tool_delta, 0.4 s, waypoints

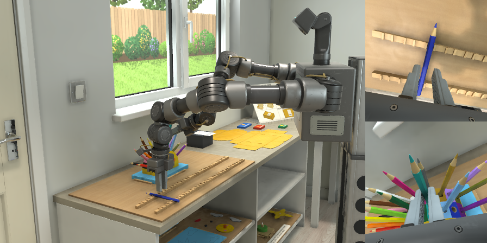R -64 425 1780, -80 47 36, 53 29 80, 9. L -90 548 1434, 0 100 0, 55 0 83, 22. Base. Camera 614, 0 20 98, 100 2 0

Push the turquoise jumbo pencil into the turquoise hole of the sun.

R496500502500500500491 L500500503 B500500500
